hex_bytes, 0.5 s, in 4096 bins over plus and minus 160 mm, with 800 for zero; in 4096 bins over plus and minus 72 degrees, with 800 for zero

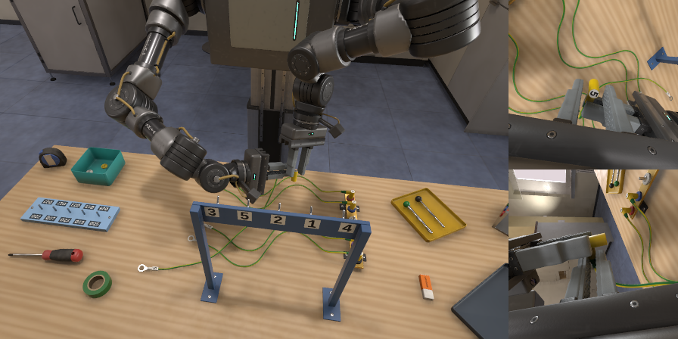R 91 552 561, 92 23 33, -11 93 -34, 9. L 109 539 546, -13 93 -35, -83 -30 -47, 27. Camera 736, 0 70 71, 100 0 0

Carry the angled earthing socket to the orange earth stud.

800800800800800800FF98038008538017FC807C0C
